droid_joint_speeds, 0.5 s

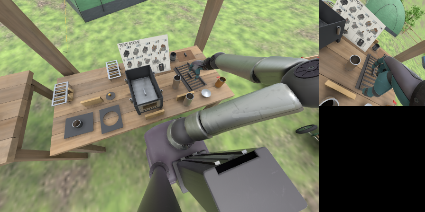R joints 100 38 65 114 -19 21 -32, 423 -260 227, 1 1 -100, 100 0 1, 47, tips 15 4 125, 15 89 126, 6 44 74, -10 40 66, -21 39 59. Torso joints 597. Base. Camera -1 131 801, 41 -14 -90, -32 -95 0

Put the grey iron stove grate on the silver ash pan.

[0.00, -0.01, 0.00, 0.01, 0.00, 0.00, 0.00, 0.51, 0.000, 0.000, 0.000, 0.000, 0.000, 0.000, 0.000, 0.000, 0.000, 0.000, 0.000, 0.000, 0.000, 0.000, 0.000, 0.000, -0.029, -0.148, 0.000]
